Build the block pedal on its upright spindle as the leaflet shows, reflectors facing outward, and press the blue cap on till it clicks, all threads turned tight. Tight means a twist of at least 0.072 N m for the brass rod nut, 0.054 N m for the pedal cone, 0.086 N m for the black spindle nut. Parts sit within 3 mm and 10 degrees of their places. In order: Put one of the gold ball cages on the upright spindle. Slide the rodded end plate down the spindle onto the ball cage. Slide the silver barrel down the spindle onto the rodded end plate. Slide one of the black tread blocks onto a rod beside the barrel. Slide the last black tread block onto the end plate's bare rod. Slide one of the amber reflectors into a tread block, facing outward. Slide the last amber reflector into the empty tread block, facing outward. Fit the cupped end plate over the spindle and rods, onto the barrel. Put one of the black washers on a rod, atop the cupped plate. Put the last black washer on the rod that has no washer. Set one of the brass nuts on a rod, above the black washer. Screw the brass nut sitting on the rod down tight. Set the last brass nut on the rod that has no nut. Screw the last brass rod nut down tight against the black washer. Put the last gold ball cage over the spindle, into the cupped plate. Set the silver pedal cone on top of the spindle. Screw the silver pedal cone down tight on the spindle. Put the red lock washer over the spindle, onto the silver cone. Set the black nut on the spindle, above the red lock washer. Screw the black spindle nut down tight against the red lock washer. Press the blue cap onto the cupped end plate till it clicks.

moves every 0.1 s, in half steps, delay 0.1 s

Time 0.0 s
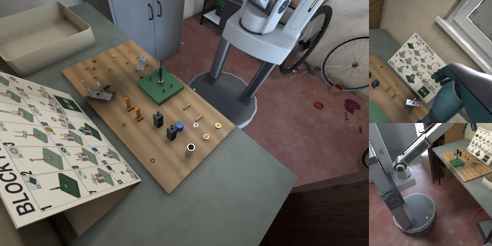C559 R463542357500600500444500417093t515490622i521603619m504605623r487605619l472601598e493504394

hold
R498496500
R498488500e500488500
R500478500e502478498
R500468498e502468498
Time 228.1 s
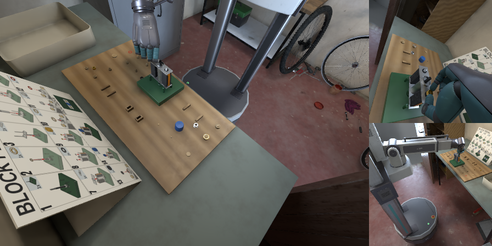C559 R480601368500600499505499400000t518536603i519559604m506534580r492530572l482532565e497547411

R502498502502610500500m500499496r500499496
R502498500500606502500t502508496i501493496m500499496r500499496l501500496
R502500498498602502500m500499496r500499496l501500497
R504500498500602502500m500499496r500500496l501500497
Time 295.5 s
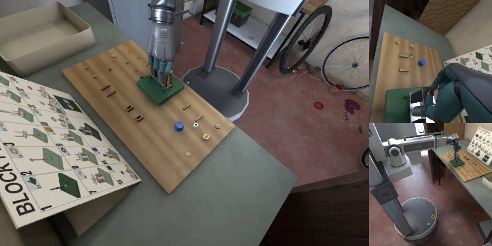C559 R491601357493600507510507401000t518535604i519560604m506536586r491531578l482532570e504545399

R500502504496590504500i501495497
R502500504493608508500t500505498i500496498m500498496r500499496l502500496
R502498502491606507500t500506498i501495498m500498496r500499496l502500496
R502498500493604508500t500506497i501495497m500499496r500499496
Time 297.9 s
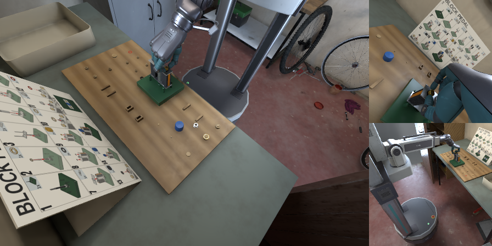C559 R491601358494600508445504417000t518533604i519563604m507534584r491531577l482531568e521546399

R492500495505388492500t500505500i500496500l500501503
R494498496503400492500i500496499
R496498496500432494500t500499499i500499499
R498500498498486496500t500503497i501497498m500500499r500499498l500500499
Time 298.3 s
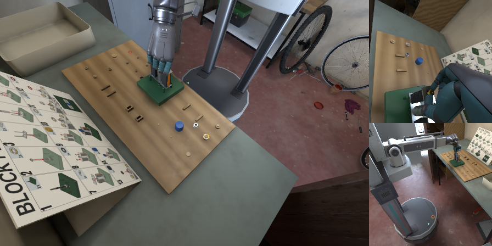C559 R491601357493600507509507401000t518535605i519560604m506536586r491532578l482532570e505545399

R498500502498552500500t501506496i501495497m501498496r500499496l501499496
R500500504496596504500t501505497
R502500502493608508500t501505498m500498496r500499496l502499496
R504500502493608510500t501505497i501495497m500498496r500499496l502500496
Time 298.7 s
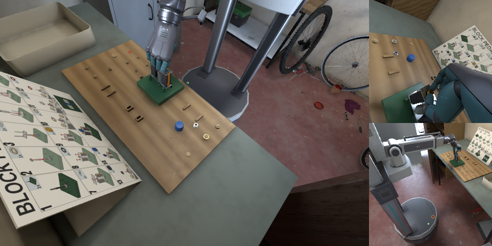C559 R491601358496600507457505410000t518536603i519559603m507534582r492531575l483531566e517546400

R504500500493606508500t500506497i501494497m500498496r500499496l501500496
R502500498493604508500m500499496r500499496l501499496
R500500498495608510500t501507497i502492496m500499496r500499496l500499496
R500500498495616510500i501493496
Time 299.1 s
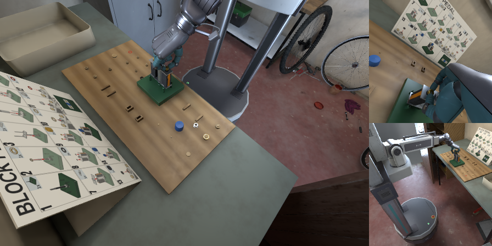C559 R492601359496600506406499466000t517537603i519559603m507533578r492530571l484530561e530547390

R502500498495622510500t500503499i500497499m500499500r500500499l500501500
R502500498495620510500t499500500i499500500m500500502r500501502l500501502
R500500498497586508500t500499500i500501500
R498500498502540504500l500500502
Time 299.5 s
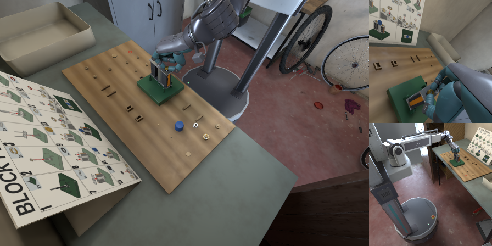C559 R492601358494600505410493542000t517536604i519561604m507532578r492530571l483531561e532549370

R498500500502510500500t500498500i500501499
Rt500497501i499502500
Rt500497501
R498500500500492500500t500499499
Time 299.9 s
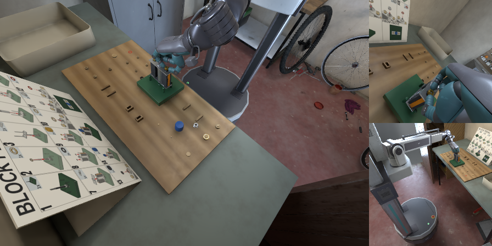C559 R492601358494600506412492546000t517533604i518562604m507532578r492530572l483531562e531549368

R498500500502452496500i500501500
R496500500504410494500t500501499
R496498502506390494500m500501502r500500502l500500502
R496498502506386494500t500500501i500500501m500501503r500500503l500500504
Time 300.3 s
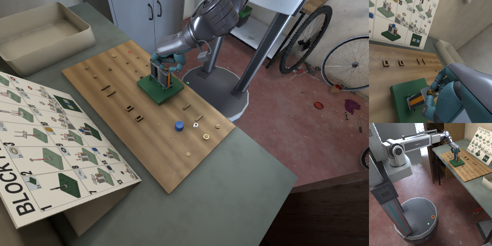C559 R492601358495600507400495495000t517534603i518563604m507532579r492530572l483531562e533548382

R496500500505386492500m500501503
R494500500503390492500m500501503
R492498499502394494500i500499500m500501502l500501502
R492498499502398494500m500501503r500501501l500501502
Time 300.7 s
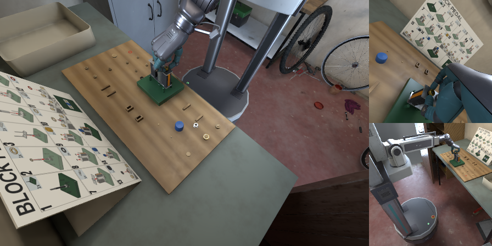C559 R492601358494600508435502424000t517533604i518563605m507534582r492530575l483531566e523546398

R494498498504396494500t500503500i500497499m499503505r499501503l499502505
R494498496505390492500t500505500i500495499
R494498496503406492500
R496498496500442494500t500500499i500499499m500501500
